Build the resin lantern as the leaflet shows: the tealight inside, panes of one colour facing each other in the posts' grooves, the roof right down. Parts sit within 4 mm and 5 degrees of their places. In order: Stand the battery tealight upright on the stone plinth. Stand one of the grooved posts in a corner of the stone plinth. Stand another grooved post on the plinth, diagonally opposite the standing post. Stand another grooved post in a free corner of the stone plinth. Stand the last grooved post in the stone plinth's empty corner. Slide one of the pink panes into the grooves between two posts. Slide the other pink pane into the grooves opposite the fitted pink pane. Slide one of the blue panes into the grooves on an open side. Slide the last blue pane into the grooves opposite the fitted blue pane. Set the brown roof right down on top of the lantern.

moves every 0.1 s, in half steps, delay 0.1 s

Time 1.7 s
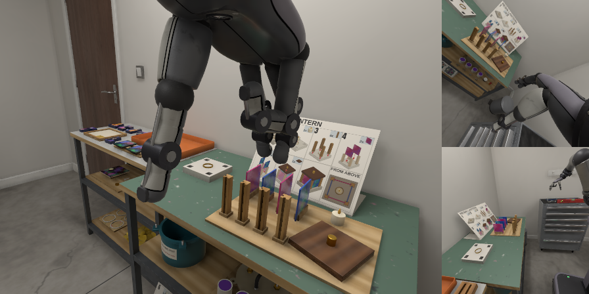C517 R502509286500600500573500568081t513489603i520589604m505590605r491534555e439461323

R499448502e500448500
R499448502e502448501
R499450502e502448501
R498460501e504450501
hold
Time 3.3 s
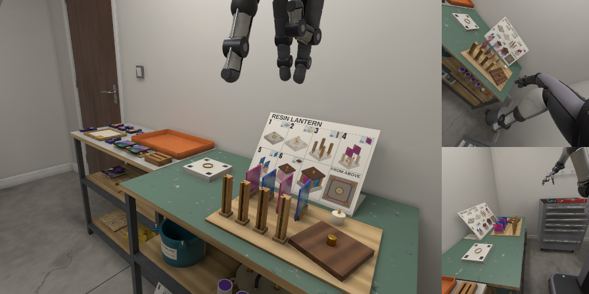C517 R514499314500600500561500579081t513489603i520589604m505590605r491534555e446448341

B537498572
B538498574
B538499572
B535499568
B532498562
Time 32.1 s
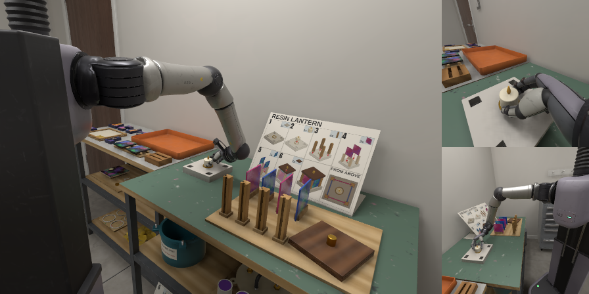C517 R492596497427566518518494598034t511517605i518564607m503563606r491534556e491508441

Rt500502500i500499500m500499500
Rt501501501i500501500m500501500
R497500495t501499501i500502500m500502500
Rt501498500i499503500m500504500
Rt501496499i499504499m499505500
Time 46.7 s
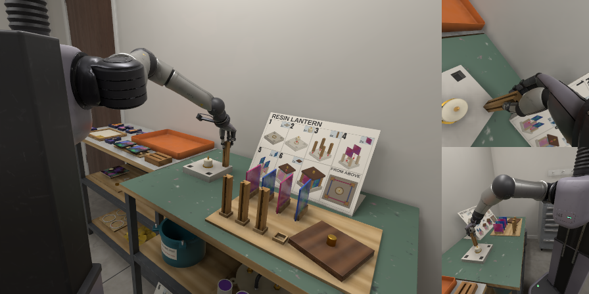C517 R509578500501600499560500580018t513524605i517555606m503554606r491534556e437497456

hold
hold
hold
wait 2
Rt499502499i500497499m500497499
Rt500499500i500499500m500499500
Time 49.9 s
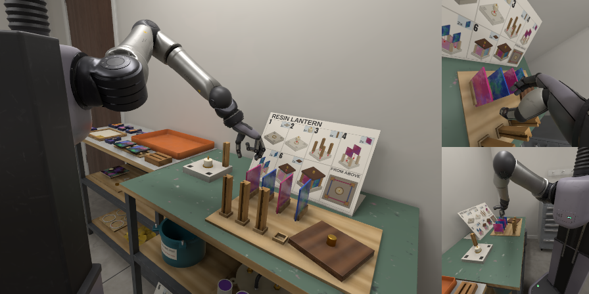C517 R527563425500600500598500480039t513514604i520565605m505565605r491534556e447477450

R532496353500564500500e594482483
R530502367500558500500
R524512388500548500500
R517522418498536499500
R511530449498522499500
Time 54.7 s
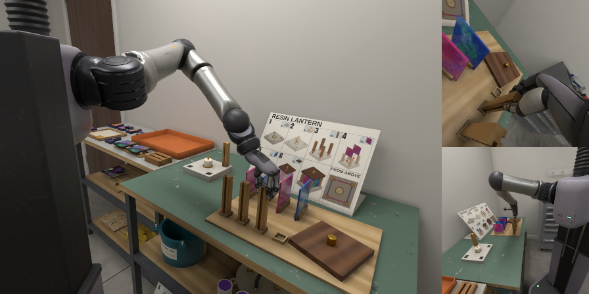C517 R533574395500600500579500438017t511524605i517554606m503554606r491534556e469488450

Rt501510497
Rt502514497
hold
hold
R498476499
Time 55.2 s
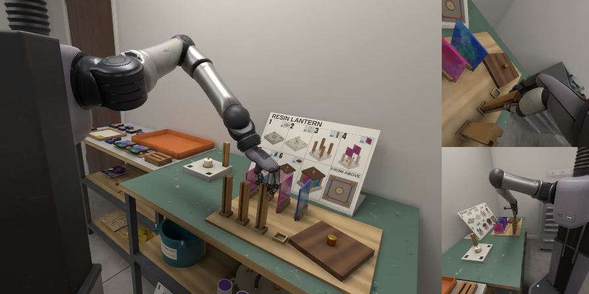C517 R533573395500600500579500438017t511526605i517555606m503555606r491534556e469487450

R498454501500498500500
R496422505500494500500e486396454
R494400513500488500500e468374439
R489380530500476500500e432390447
R482374547500462500500e401424467
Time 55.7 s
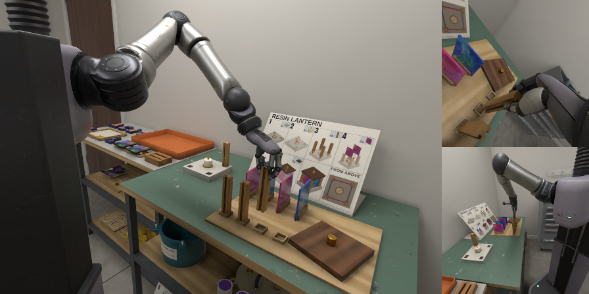C517 R533557398500600500583500444017t511526605i517555606m503555606r491534556e463467441

R476392568500448500500e397440466
R470422583500436500500e416440453
R470456589500430500500e448432429
R472480590500428500500
R472498590499430502500e492452440
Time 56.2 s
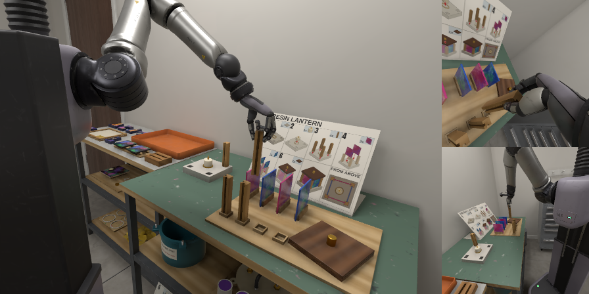C517 R528541415500600500599500487017t511526605i517555606m503555606r491534556e447453430

R470510591500430500500e492486483
R467516593500428500500e488514519
R463518591502428501500
R462518589502428501500
R459520584502428501500e501514517
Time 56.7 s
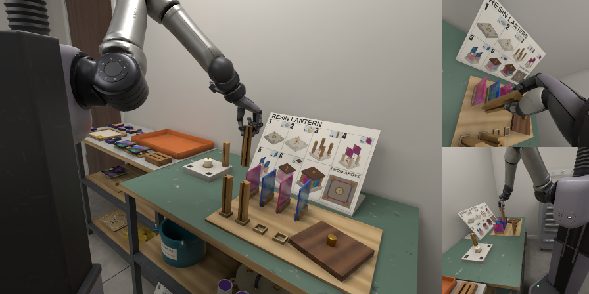C517 R521545435499600500592501539017t511526605i517555606m503555606r491534556e444453431

R456520581500428500500e507510510
R454520580500428500500
R450518579502428501500
R447520576502428501500
R443520575502428501500
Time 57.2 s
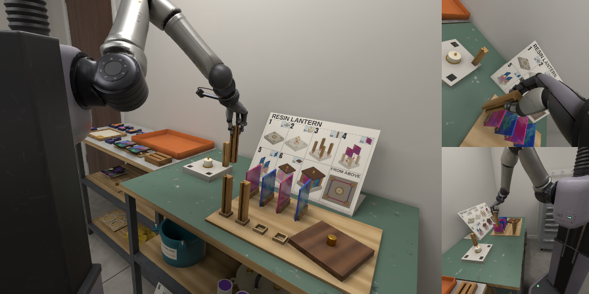C517 R512549453499600500559501581017t511526605i517555606m503555606r491534556e446456433

R442520573500428500500
R440518572500428500500
R438518570500428500500
R434518569501430502500
R431520566501430502500
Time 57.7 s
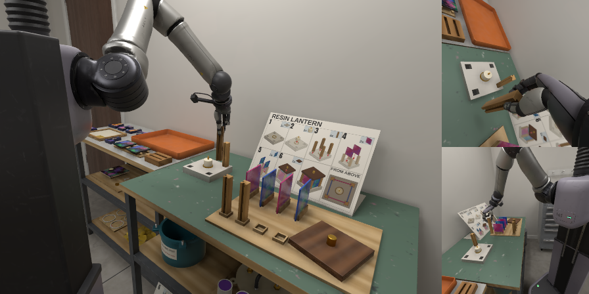C517 R499554469500600499508501600017t511526605i517555606m503555606r491534556e448459437

R429520565502430501500e504524524
R428518562500428500500e499528525
R424518561500428500500e497530526
R424518561500430500500e497532526
R425518559502432501500e496534528
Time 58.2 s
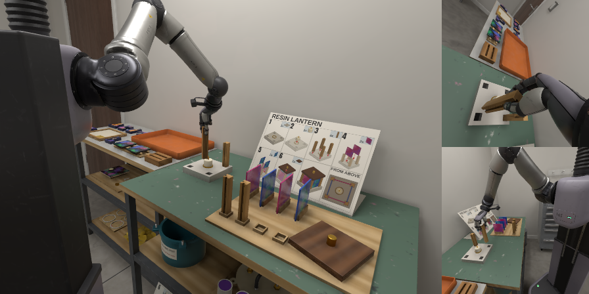C517 R484558484500600499456501590017t511526605i517555606m503555606r491534556e448464442

R430520557502434501500e496538528
R436526548500440500500
R447534541500450500500
R463540527500466500500
R479540517501480502500
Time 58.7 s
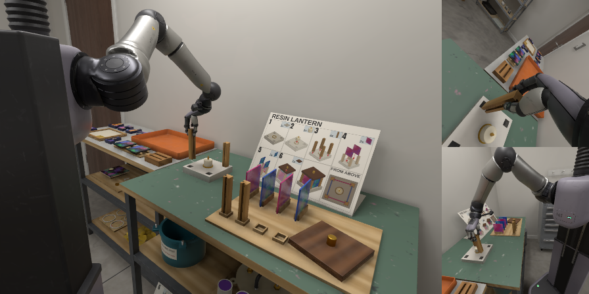C517 R471566495500600499422501562017t511526605i517555606m503555606r491534556e447473448

R490536505
R496528501500498500500
R496516499
hold
hold
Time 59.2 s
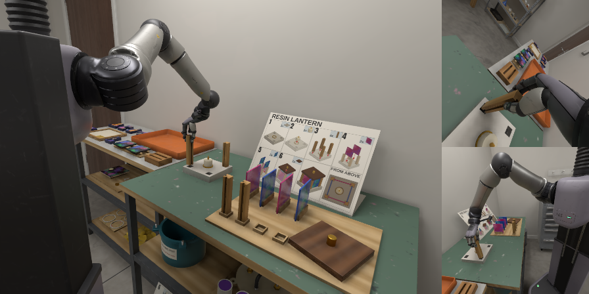C517 R470571495500600499420501561017t511526605i517555606m503555606r491534556e449477450

R499498498
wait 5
R499500498502498501500
R501502496504498501500
R502502494504498501500
R502504494504498501500
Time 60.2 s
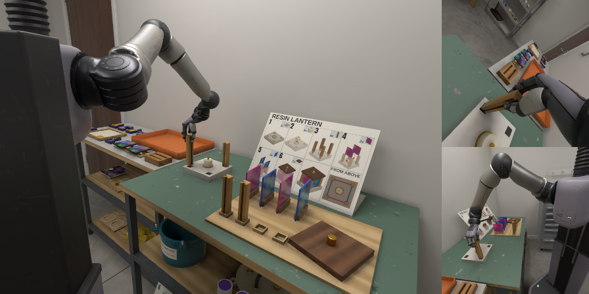C517 R471572495499600500420499560017t511526605i517555606m503555606r491534556e450477450

R501506496
R501510498
R499510498500498500500e500514506
R499510498
hold
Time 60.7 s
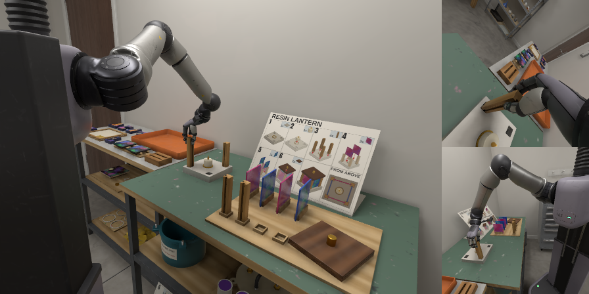C517 R471574495499600501419499559017t511526605i517555606m503555606r491534556e451479451

R498502499
hold
hold
hold
R499506498
R499516498
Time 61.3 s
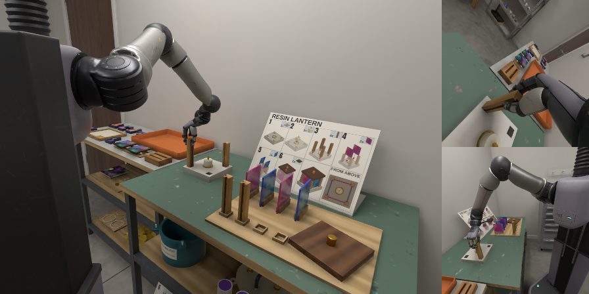C517 R471575495499600501419499559017t511526605i517555606m503555606r491534556e451479451

R499520498
R498518499
R496512499
hold
hold
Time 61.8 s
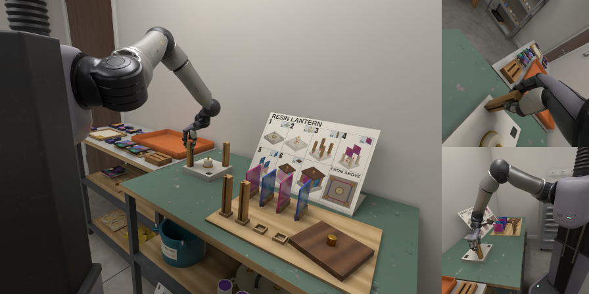C517 R471578495499600501419499559017t511526605i517555606m503555606r491534556e452482452

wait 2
Rt500502499i500495499m500497499
Rt500501500i500498500m500499500
Rt500499500i500501500m500501500
Rt500499500i500503500m500503500
Rt500498500i499504500m500504500
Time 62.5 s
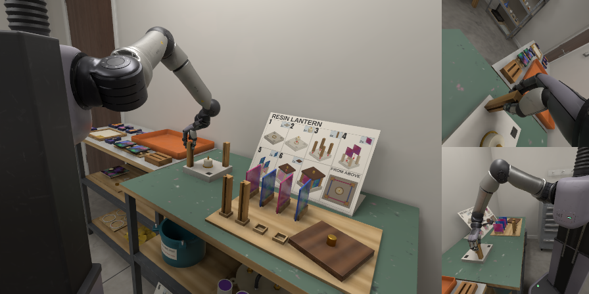C517 R471578495499600501419499559020t511524605i517556606m503556607r491534556e452482452

Rt500497500i499505500m500505500
Rt501489499i501509499m500510499
Rt501491499i502506499m501506499
Ri503503499m502503499
Rt501498500
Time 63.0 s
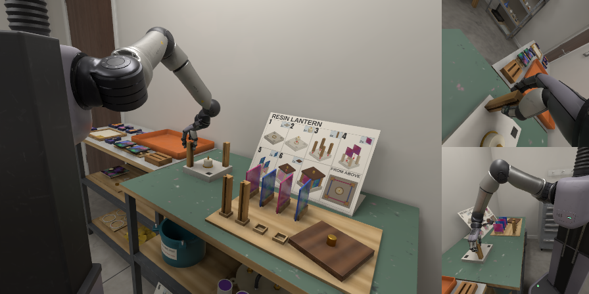C517 R471578495499600501419499559038t512515605i518565606m504565606r491534556e452482452

R499488498
R499468498
R505448489500504500500
R514430475498512501500e488450478
R528434448495528503500e494444471
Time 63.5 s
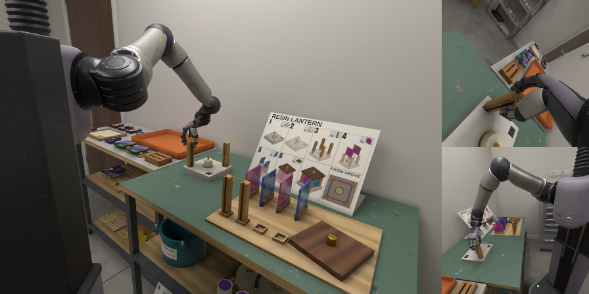C517 R472573494499600501420499560038t512514605i520565605m505565605r491534556e451476449

R547452416494544507500e507444467
R563474389493556509500e525450465
R571486375491562510500e539458465
R573492369491566510500e547466468
R573494369492566512500e555472468
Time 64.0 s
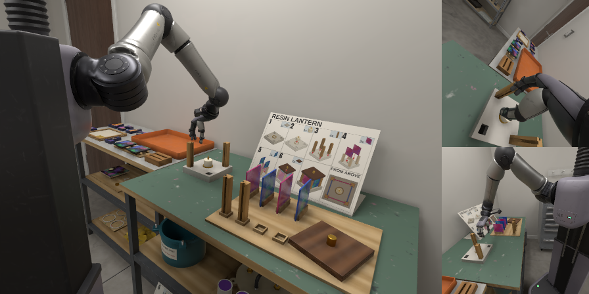C517 R483565474493600498447498585038t512514605i520565605m505565605r491534556e456466442

R573494369494566513500e561480468
R573494369494566513500e568486467
R574494367496566513500e573492465
R574496367497566512500e577498464
R574496367499566512500e580506461
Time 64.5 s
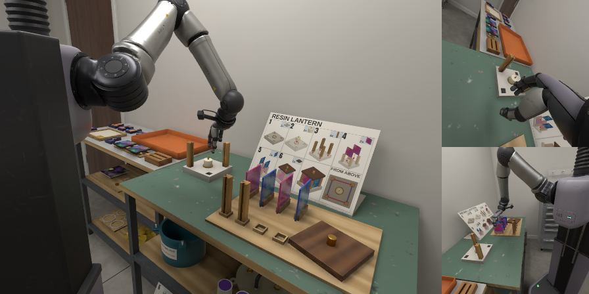C517 R500564442481598501499498600038t512514605i520565605m505565605r491534556e471463434

R574496367501566513500e582512459
R571496369501566513500
R568496374501564511500
R562502387503558511500
R551512402504548509500
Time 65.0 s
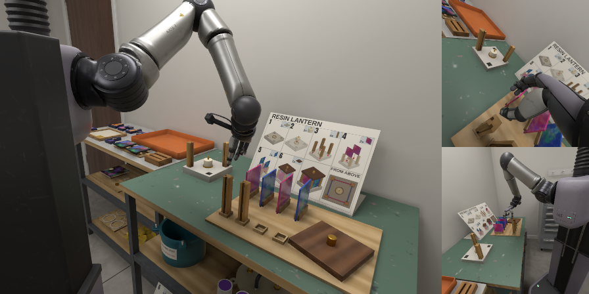C517 R514563417476596512543499590038t512514605i520565605m505565605r491534556e488466424

R538524426502536507500
R524532453501522502500
R511528476500512500500
R502518492
hold
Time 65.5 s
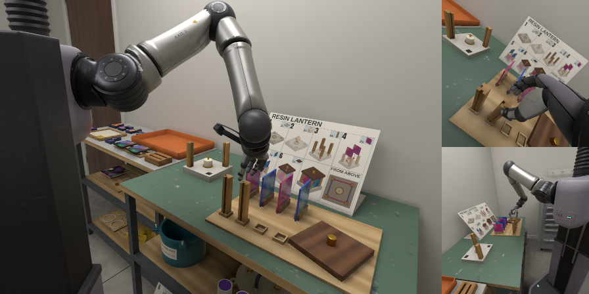C517 R521568404475595520561500579038t512514605i520565605m505565605r491534556e498472417

hold
hold
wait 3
R498508499
R498518501
R498530501
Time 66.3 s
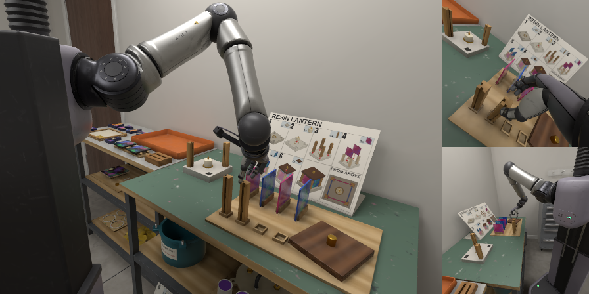C517 R521570404476595519561500579038t512514605i520565605m505565605r491534556e499473417

R498534501
R498534499
R498530499
R498520499
hold
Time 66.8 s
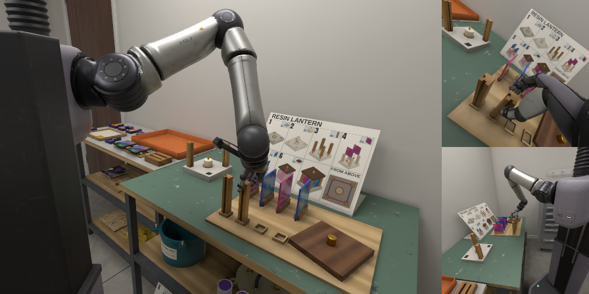C517 R521577404475595519561500579038t512514605i520565605m505565605r491534556e502477414

hold
hold
Rt501507500i498495500m498495500
Rt501510500i499497500m498496501
Rt501510500i499497501m498496501
Rt501510500i500496501m499496501
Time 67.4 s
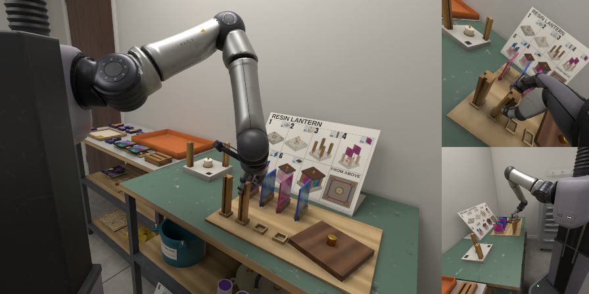C517 R521578404476595519561500579028t513521605i518561605m503561606r491534556e503477414

Rm500495501
Ri500496500m500495500
Rt500503499i500495500m501494499
Rt500505499m501493498
hold
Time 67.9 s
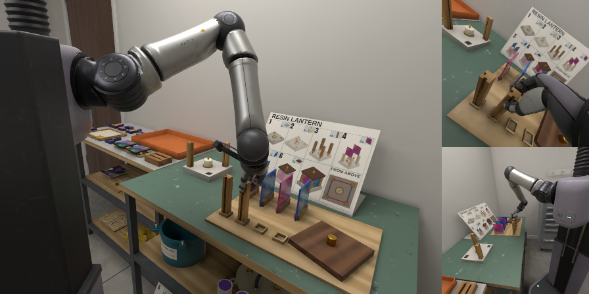C517 R521578404476595519561500579018t514526605i518557607m503556607r491534556e503477414

Rt500508498
Rt499509498
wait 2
R498490501
R498480501
R498472501
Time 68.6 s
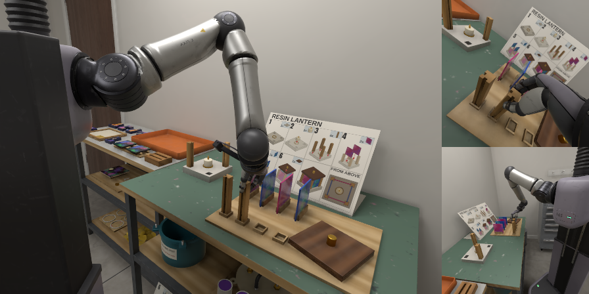C517 R521577404476595519561500579017t513526605i518557607m504555607r491534556e502476414

R498472499
R498480499
hold
hold
hold
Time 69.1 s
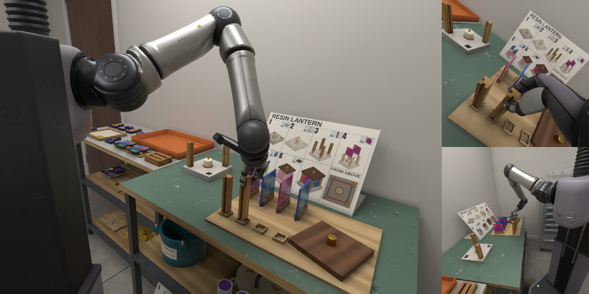C517 R521573404476595519561500579017t513526605i518557607m504555607r491534556e500474416

R498478501
R498454501
R498422506498502499500
R499400512500504500500e435452539
R499378527500512500500e409444549
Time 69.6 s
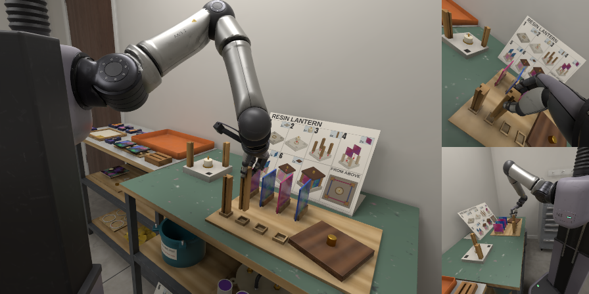C517 R521562405476595519562500578017t513526605i518557607m504555607r491534556e493468420

R497370547500524500500e384442556
R498390579500540500500e363452565
R498426610502556501500e348474571
R495476627502566501500e350504573
R490512635502570499500
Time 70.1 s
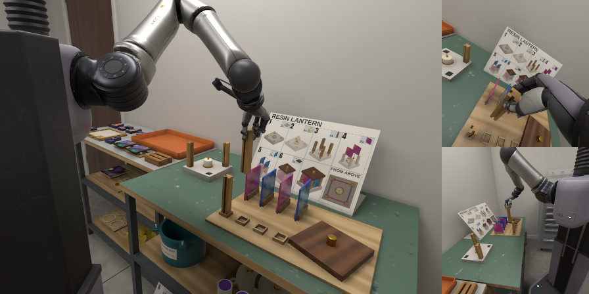C517 R522542423483595526583500555017t513526605i518557607m504555607r491534556e464460435

R479534631502572499500
R466542625502572499500
R451544619502572499500
R438544613502572499500
R427544610502572499500
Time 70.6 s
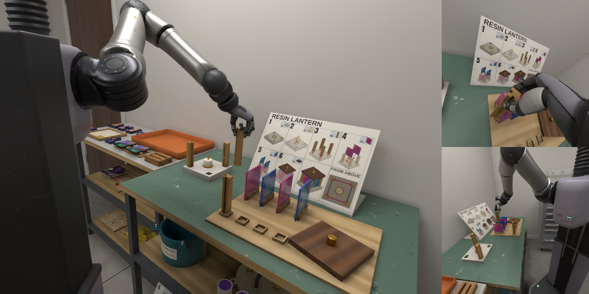C517 R516551450499595531600499505017t513526605i518557607m504555607r491534556e433468443

R420542606503572497500
R413538600501570496500e521454469
R406536594501568496500e549470487
R411542578500560500500e555498512
R425548564500548500500e544524529
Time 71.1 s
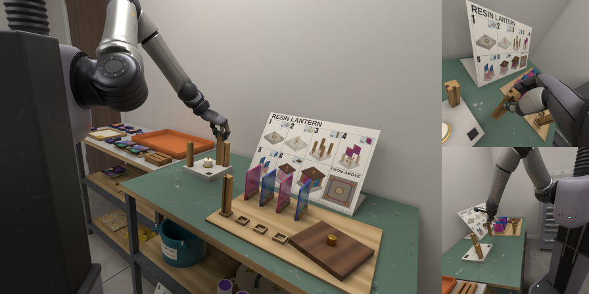C517 R499560472517594528589498455017t513526605i518557607m504555607r491534556e434462439

R449548541500532500500
R471546523500518500500
R485538508
R496528501
R499516498
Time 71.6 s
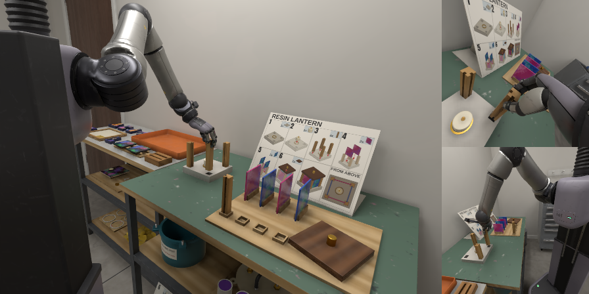C517 R492570478521594525581497442017t513526605i518557607m504555607r491534556e437469445

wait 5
R498498499
hold
hold
R499502498
R497506497501502498500e503506505
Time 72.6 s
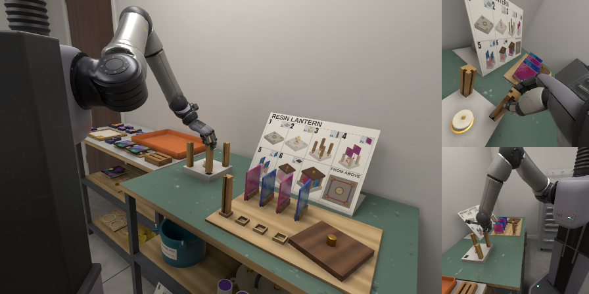C517 R492571478521594525582498442017t513526605i518557607m504555607r491534556e437470445

R497508497e507506506
R498510499e511506505
R498510499e509508507
R498510499e505508506
Re501506504
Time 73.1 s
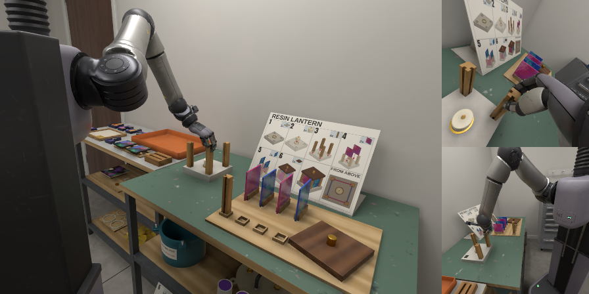C517 R492573478522594525581497441017t513526605i518557607m504555607r491534556e439471447

hold
hold
R499498498
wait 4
R499498498
hold
hold
R499506498
R499514498
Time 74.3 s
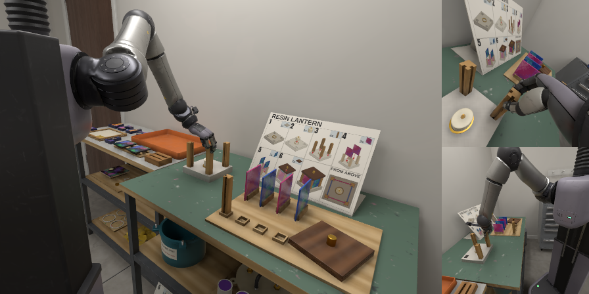C517 R492574478522594525581497441017t513526605i518557607m504555607r491534556e439472447

R498520499
R498518499
R498512499
hold
hold
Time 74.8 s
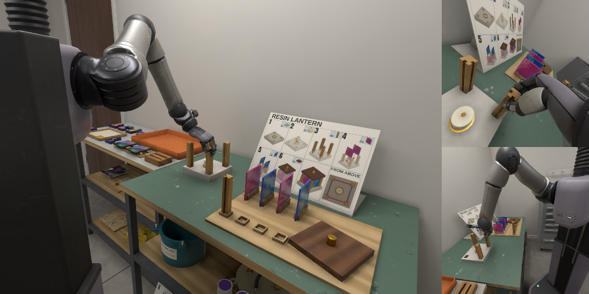C517 R492578478522594525581497441017t513526605i518557607m504555607r491534556e438475449

hold
Rt499501500i500499500m500497500
Rt499500500i500499500m500499500
Rt500499500i500502500m500502500
Rt500498500i500503500m500503500
Rt500497499i499505499m500504499
Rt500492499i500506499m500507499
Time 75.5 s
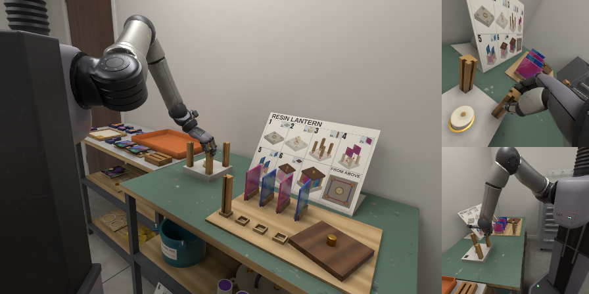C517 R492578478522594525581497441023t513523605i518560607m503558607r491534556e438475449

R499498498t500490499i501507499m501508499
Ri501505499m501505499
Ri501502499m501502499
Ri501500500
R498488499i501499500m501500500
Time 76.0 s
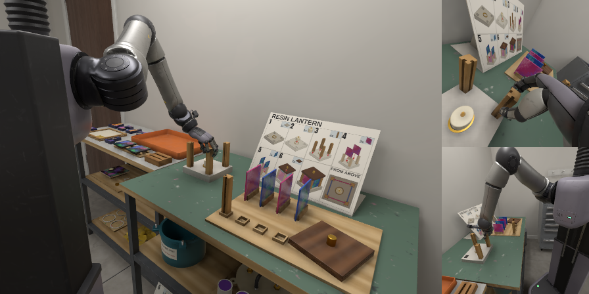C517 R492578478522594525581497441039t513514604i519566605m505565605r491534556e438475449

R498470499
R501448490498500501500
R506432473493500504500
R517434440485500510500
R530450404477502516500e554434449
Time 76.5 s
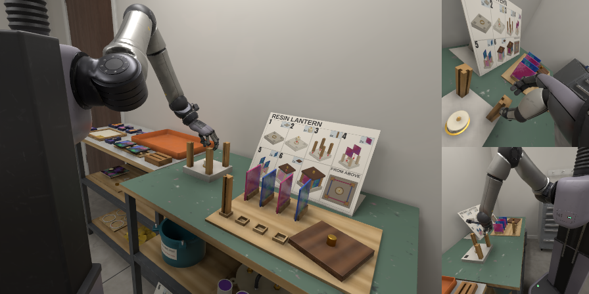C517 R493568474519596522581497442039t513513604i520565605m505565606r491534556e442465443

R540470376471502523500e569442447
R544484361465504527500t499500500e581452449
R544490354463504529500e588462446
R545492353463504529500e588470446
R542494354463502529500e584478447
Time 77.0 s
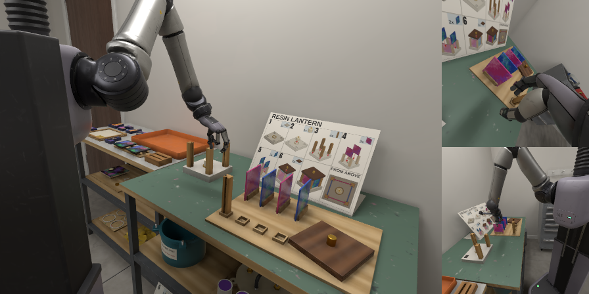C517 R502564444500600497580498440039t512513604i520565605m505565606r491534556e459455431

R541496358465504527500e576486451
R537502373468504526500e567498461
R531512392473504521500
R523522421479502515500
R512530449487502509500
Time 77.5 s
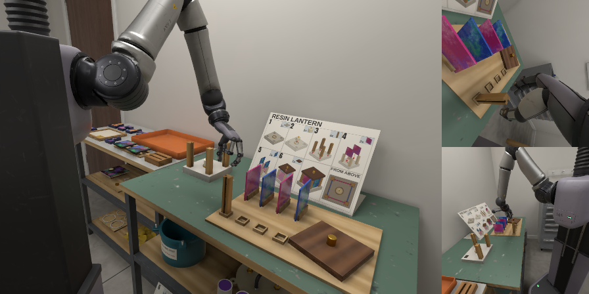C517 R509565417481595476579501439039t512513604i520565605m505565606r491534556e473454423

R506528473493500504500
R501518490
hold
hold
hold
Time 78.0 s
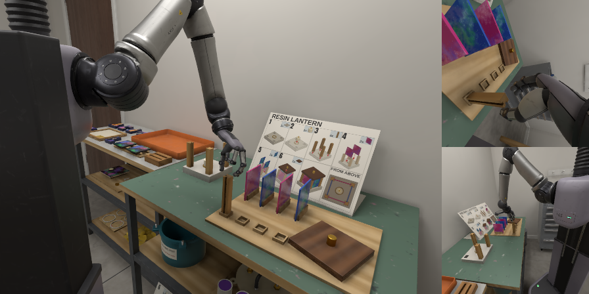C517 R510569414479594473579500439039t512513604i520565605m505565606r491534556e476457425

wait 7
R498510501
R498520501
R498530499
R498534499
R498536499
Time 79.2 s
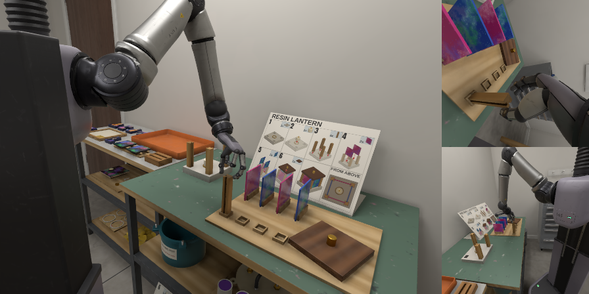C517 R510574414479594473579500439039t512513604i520565605m505565606r491534556e478461428

R498532499
R498520499
hold
R496502499
hold
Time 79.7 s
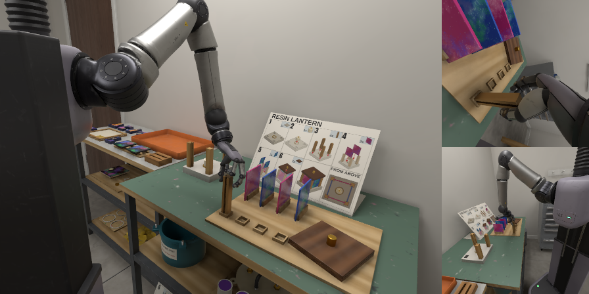C517 R510578414479594473579500439039t512513604i520565605m505565606r491534556e479465431

hold
hold
Rt501510500i498497501m498496501
hold
Rt501510500i499497500m498496501
Rt501509500i500496500m499495500
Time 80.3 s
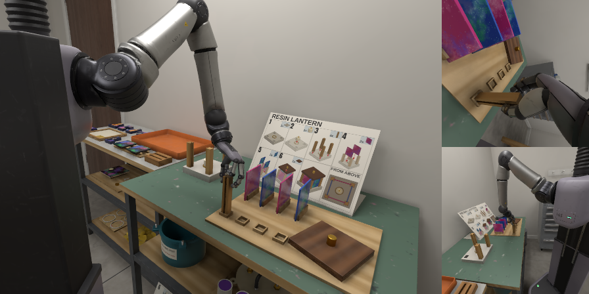C517 R509578414479594473579500439027t513522605i518562606m503561607r491534556e479465431

Rt501506500i500496500m500495500
Rm500495500
Rt500503499i500496500m500495499
Rt500506499m500494499
Rt500509498i499496500
